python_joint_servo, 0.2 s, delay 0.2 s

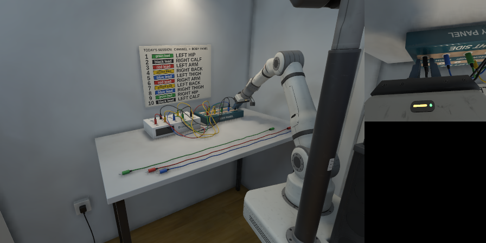R joints 12 32 86 34 29 -49, 778 -98 72, 64 13 -76, -20 98 0, 23. Torso joints 271. Base. Camera -399 573 427, 92 -22 -32, -24 -97 -4
arm.servo_j([0.217, 0.558, 1.495, 0.590, 0.498, -0.857])
arm.gripper.move(0.023)
torso.move(0.271)
base.move(0.000, 0.000, 0.000)

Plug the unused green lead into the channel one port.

arm.servo_j([0.222, 0.397, 1.571, 0.498, 0.583, -0.736])
base.move(0.000, 0.000, -0.001)
